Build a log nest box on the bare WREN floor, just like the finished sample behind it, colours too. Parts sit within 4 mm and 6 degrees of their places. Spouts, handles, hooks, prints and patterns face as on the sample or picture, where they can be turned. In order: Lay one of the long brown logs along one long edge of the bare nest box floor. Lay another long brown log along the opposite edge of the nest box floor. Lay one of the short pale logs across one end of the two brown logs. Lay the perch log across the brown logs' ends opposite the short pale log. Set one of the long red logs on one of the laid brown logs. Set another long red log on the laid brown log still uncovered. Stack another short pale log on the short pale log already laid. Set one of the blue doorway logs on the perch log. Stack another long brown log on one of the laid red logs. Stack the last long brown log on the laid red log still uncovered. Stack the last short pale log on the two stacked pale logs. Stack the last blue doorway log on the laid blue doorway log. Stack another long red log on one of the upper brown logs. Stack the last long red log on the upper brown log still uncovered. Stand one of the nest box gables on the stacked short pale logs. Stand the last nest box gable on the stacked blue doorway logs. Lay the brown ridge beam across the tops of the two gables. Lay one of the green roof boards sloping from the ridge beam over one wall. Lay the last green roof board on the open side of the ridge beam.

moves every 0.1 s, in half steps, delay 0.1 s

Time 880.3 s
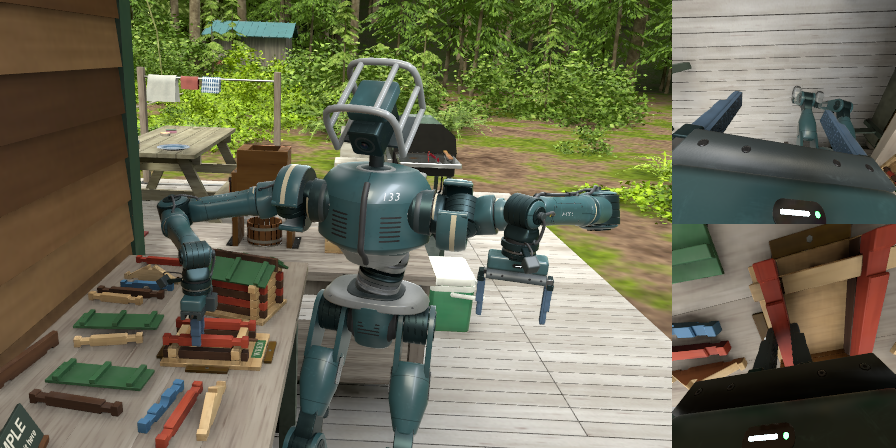C516 R426666555499600499501501600018e395607625 L591623512500600500404500528110e648578559

R500512500
R500512500
hold
R500502500
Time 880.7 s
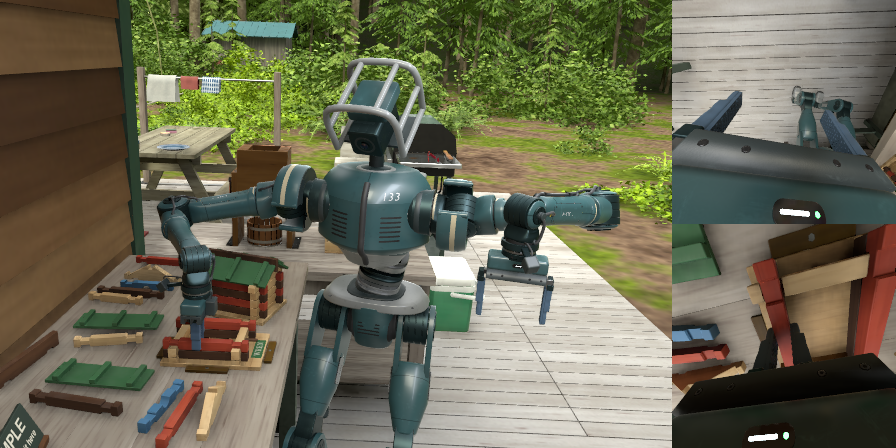C516 R426668555499600499501501600018e395608625 L591623512500600500404500528110e648578559

hold
hold
R500502500502500500519
hold
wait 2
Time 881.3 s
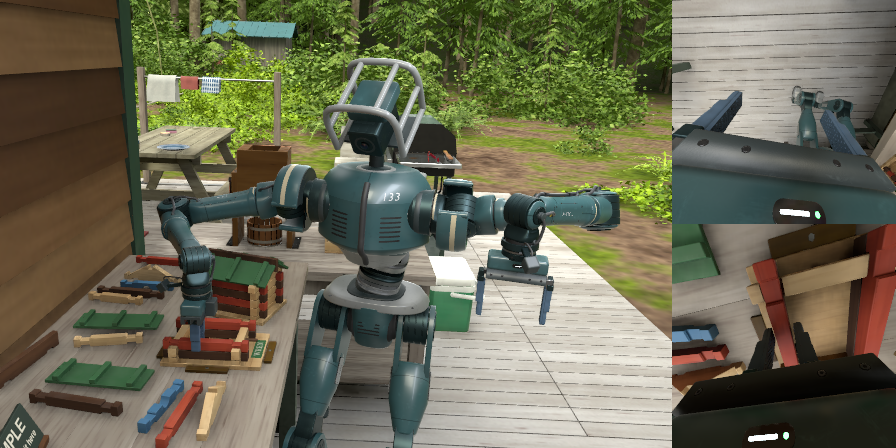C516 R426668555499600500501500600032e395608625 L591623512500600500404500528110e648578559

R500500500
hold
R498486500
R498458502498500500500
R487446506
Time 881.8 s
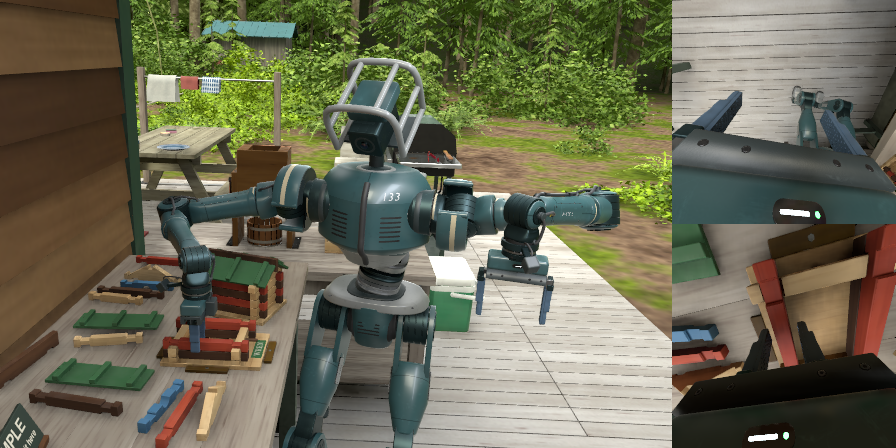C516 R426667555499600500501500600037e395608625 L591623512500600500404500528110e648578559

R465454511500498500500
R438470516500494500500
R411488526500490498500
R393498532500488498500
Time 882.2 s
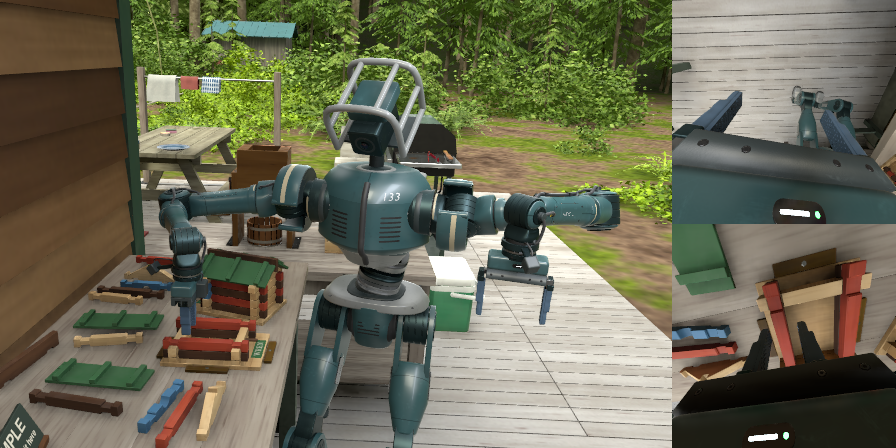C516 R418658558499600499499501600037e395603630 L591623512500600500404500528110e648578559

R386504535502486500500
R386512535502486500500
R387520533500486500500
R388524535500486502500
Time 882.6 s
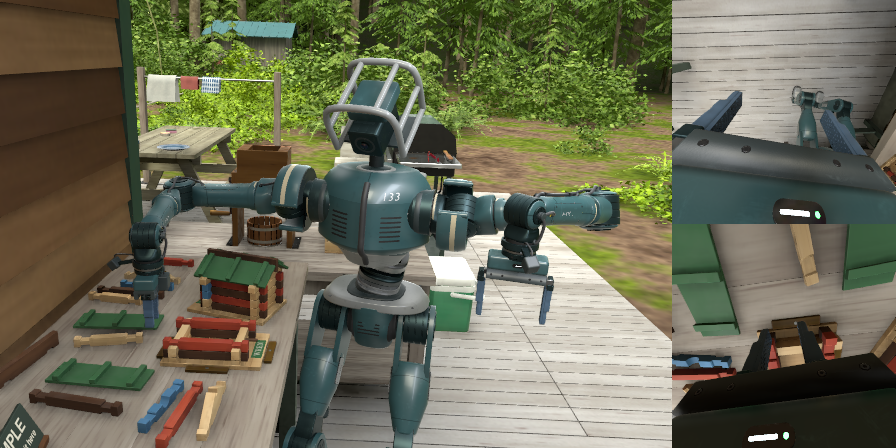C516 R393659565500600500489500599037e395597640 L591623512500600500404500528110e648578559

R389526532500486502500
R407530528500490502500
R434538521500494502500
R461532511
